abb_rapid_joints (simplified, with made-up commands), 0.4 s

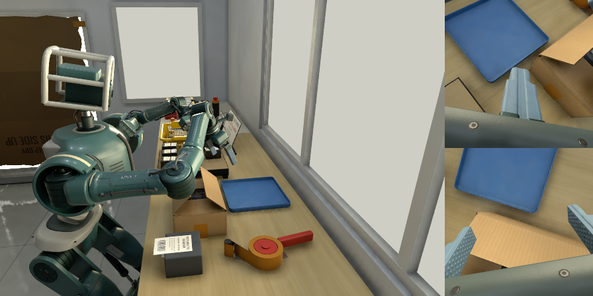R joints 94 4 -68 87 -105 94 41, 474 98 244, 33 27 -90, 64 -77 0, 110. L joints 130 103 -105 129 -73 65 -11, 385 319 239, 59 -48 -65, -64 -77 -1, 0. Torso joints 294. Base. Camera 492 -959 690, -2 93 -36, 100 2 -1
T_ROB_R: MoveAbsJ [93.7,4.1,-67.9,87.4,-104.8,93.7,40.9], v10, fine, tool0;
T_ROB_R: g_MoveTo 110.0;
T_ROB_L: MoveAbsJ [130.0,103.0,-105.5,129.2,-72.9,65.0,-11.0], v10, fine, tool0;
T_ROB_L: g_MoveTo 0.0;
Set_torso [293.8];
Set_base [0.0,0.0,0.0];

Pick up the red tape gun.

T_ROB_R: MoveAbsJ [90.6,9.8,-69.4,86.3,-106.5,91.6,37.7], v200, fine, tool0;
T_ROB_R: g_MoveTo 65.7;
Set_base [0.3,-0.3,0.0];
